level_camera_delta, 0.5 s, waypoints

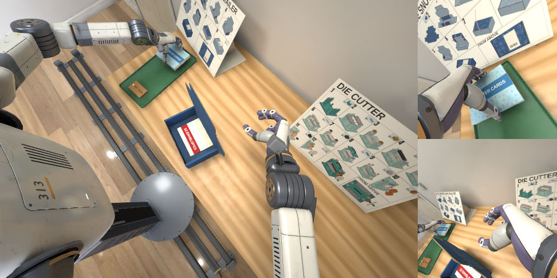R 96 494 208, -56 57 61, 77 7 64, 41, tips 15 19 124, 24 75 125, 7 75 125, -10 40 66, -21 39 60. L -230 747 692, 1 100 1, -70 1 -72, 96, tips 15 12 123, 21 -107 124, 4 -107 125, -13 -106 121, -27 -97 106. Base. Camera 798, -6 95 31, 100 7 0

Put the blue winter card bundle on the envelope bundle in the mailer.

R500499499t500500500i500500500m499500499l500500500 L490440430500500500493t500472505i500513504m500505500r500505501l499497498 B500500500
